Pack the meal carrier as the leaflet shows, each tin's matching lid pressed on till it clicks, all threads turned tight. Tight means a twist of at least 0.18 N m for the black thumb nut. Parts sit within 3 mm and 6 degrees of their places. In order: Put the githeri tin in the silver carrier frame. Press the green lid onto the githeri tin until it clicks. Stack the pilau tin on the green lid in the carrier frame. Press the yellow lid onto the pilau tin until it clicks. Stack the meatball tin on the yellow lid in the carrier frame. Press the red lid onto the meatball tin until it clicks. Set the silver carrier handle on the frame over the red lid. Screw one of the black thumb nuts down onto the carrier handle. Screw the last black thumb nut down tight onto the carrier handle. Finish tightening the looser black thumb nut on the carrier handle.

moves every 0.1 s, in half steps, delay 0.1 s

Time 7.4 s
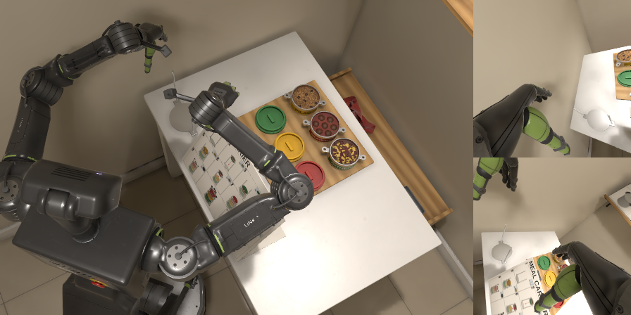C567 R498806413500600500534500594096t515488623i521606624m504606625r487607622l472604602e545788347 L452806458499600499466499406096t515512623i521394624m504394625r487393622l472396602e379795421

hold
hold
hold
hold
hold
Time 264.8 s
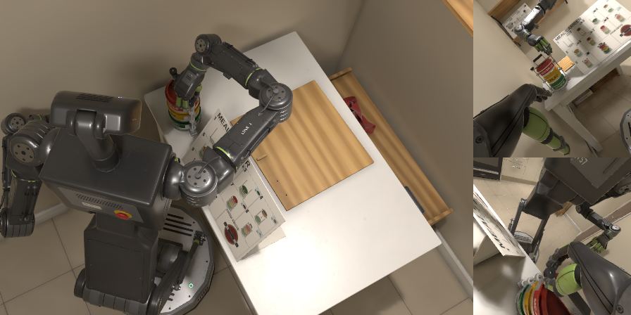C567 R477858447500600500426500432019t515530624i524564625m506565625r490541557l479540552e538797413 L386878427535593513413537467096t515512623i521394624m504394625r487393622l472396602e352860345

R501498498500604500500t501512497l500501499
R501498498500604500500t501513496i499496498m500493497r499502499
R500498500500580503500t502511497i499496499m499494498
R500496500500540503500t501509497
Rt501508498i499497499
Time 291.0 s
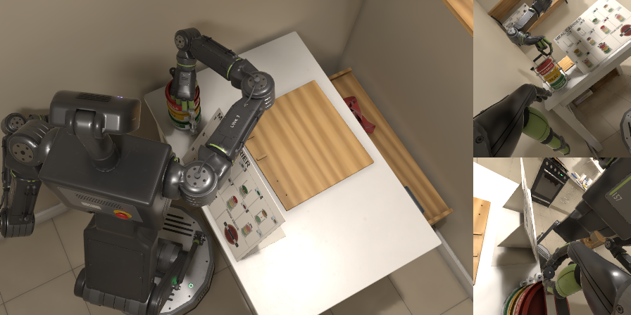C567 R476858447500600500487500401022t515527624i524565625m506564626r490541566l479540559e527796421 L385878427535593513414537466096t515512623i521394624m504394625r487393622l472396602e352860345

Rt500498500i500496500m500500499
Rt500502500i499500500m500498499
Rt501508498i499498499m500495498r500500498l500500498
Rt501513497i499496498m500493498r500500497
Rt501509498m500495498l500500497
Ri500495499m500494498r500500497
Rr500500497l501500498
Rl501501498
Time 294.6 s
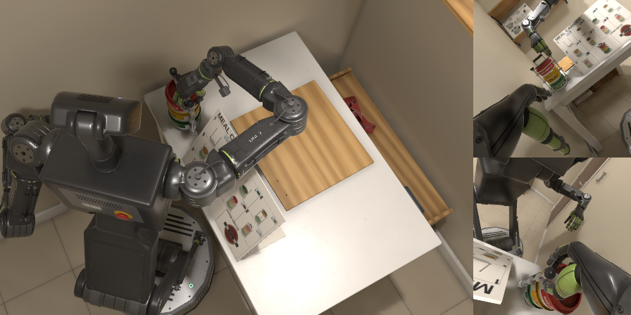C567 R477858446500600500408500460031t515524624i524569625m506570626r490541563l478540557e546796406 L386878427535593513413537467096t515512623i521394624m504394625r487393622l472396602e352860345

R498498499500406500500r500500502e437500554
R500498497501406498500r500500502 Le500500500
R500498497501408498500
R501498498500428500500l501499501
R501502498500464500500
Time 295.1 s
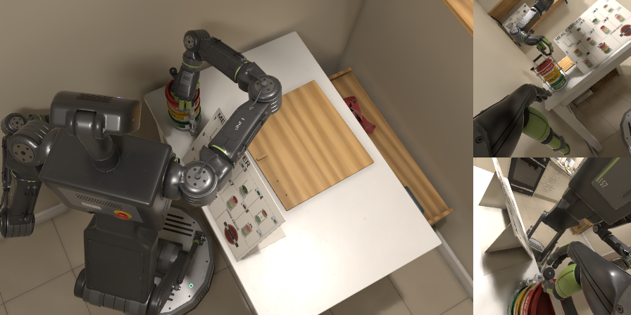C567 R476858447500600500472500404031t515524624i524569625m506570626r490540566l478540559e530796420 L385878427535593513413537467096t515512623i521394624m504394625r487393622l472396602e352860345

R501498498501490498500
hold
hold
hold
Rt500504500i500496500m500494499
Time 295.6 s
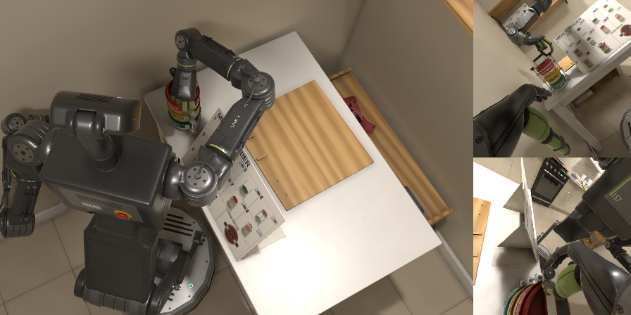C567 R477858447500600500487500401031t515524624i524569625m506570626r490540566l479539560e527796421 L385878427535593513414537466096t515512623i521394624m504394625r487393622l472396602e352860345

hold
Rt500504500i500496500
Rt500504500i500495500m500495500
hold
Rt500499500i500498500m501500500
Rt500504499i499499499m500498499r500500499l500500499
Rt501510497i499497498m500496497r500500497l500500497
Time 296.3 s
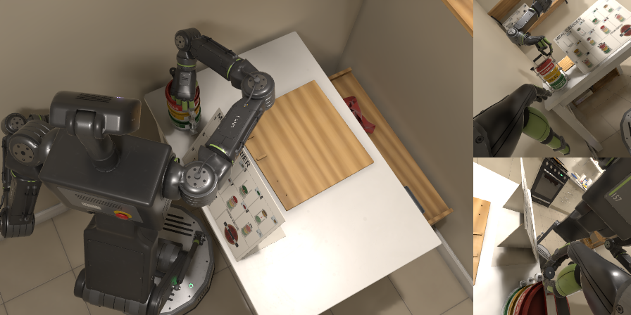C567 R476858447500600500487500401021t515527624i524563626m507564626r490540566l479539560e527796421 L385878427535593513414537467096t515512623i521394624m504394625r487393622l472396602e352860345

Rt501514496i499495498m499494497
Rt501511497r500500497
Rr500500497l501501497
hold
R500496497500506500500r500500497
R501496498500538500500t501508498i499496499m500496499r500500497l500500498
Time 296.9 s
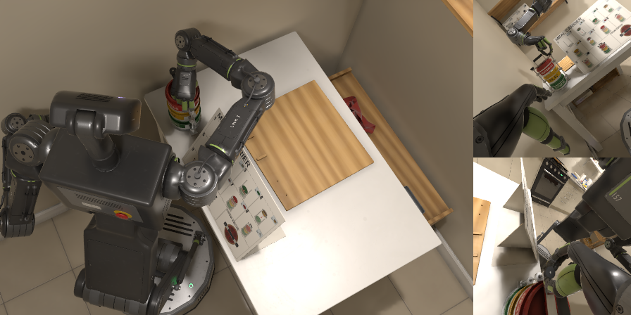C567 R476859447500600500487500401018t515530624i524563625m506563625r490540561l479540555e527796421 L385878427535593513414537466096t515512623i521394624m504394625r487393622l472396602e352860345

R502498497500574500500l500500498e549504469
R502498497500590500500r500501497l500500498
R502498497500592500500t501509498i499495499m500494498l500501498e564496452
R502498497502592501500t501510498i499494499
R501496496502594501500t501512497m500493497r499501499
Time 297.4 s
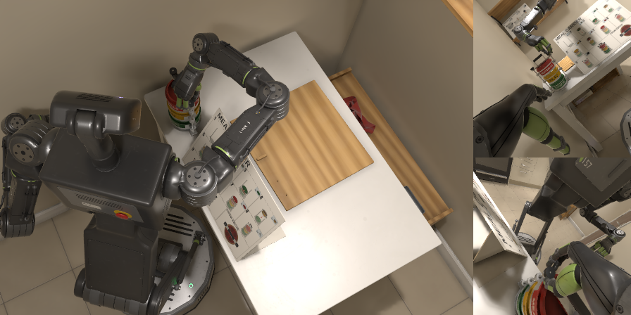C567 R477859447501600500432501426019t515530624i524564625m506564625r490541557l479540552e538797413 L385878427535593513414537466096t515512623i521394624m504394625r487393622l472396602e352860345

R502498497499594502500l500501499e558492438
R501498498499586502500i499494498r499501499
R500498497502554501500t502512497r500502499
hold
Rt502507498i499496499m500495498
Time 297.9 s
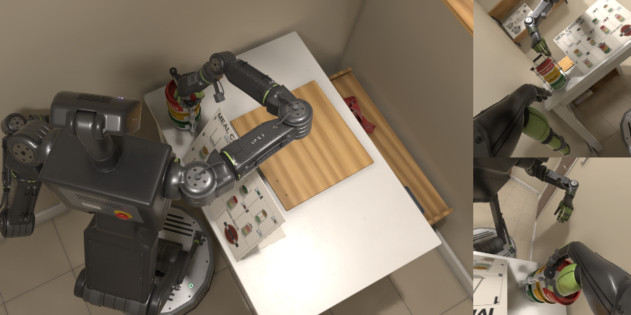C567 R477859446500600500400500492018t514530624i524563625m506564625r490542556l478542551e551795400 L385878427535593513413537467096t515512623i521394624m504394625r487393622l472396602e352860345

hold
R501498498500500500500t502506499i499497500m500496499
Rt500502500i500499500m500499500
Rt500499500i500501500m500501500
Rt500497500i500503500m500503500
Rt500496500i500505500m500505500
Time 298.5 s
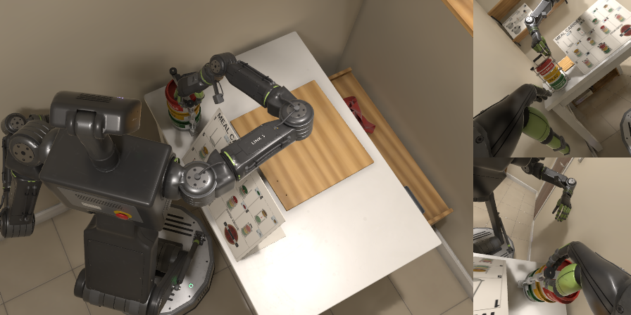C567 R477858446500600500400500494020t514529624i524564626m506565625r490543556l478542551e552795399 L385878427535593513414537467096t515512623i521394624m504394625r487393622l472396602e352860345

Rt500496500
Rr500499502l500499501
Rr500498504l500499503
R500498497500494500500i500501500r500496505l501498506
R498498499500462500500t501499500r500498506l500499504
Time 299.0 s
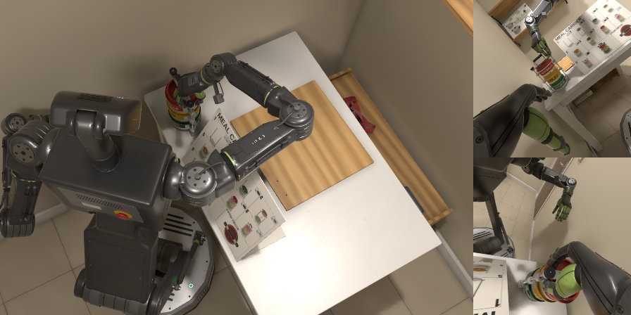C567 R477859446500600500400500494030t514524624i524569626m506570625r490542558l478541552e552795399 L385878427535593513413537467096t515512623i521394624m504394625r487393622l472396602e352860345

R498498499500428500500r500500504e462510547
R500498500500410500500r500501503l500500502
R499498502500408500500r500500502e440504560
R498500499500408500500r500500502
R500498497501408498500r500500502l500500502
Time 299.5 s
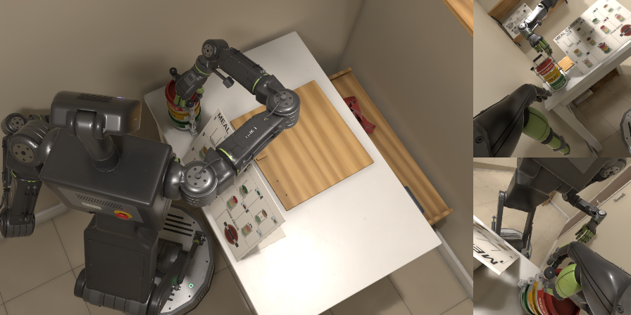C567 R477859447500600500422500437031t515524624i524570626m506570625r490540564l478540557e542797410 L385878427535593513413537466096t515512623i521394624m504394625r487393622l472396602e352860345

R500498497501406498500e434494549
R498498499501414498500
R498498499500446500500l501500501
R501498498498480499500
Rl501499501
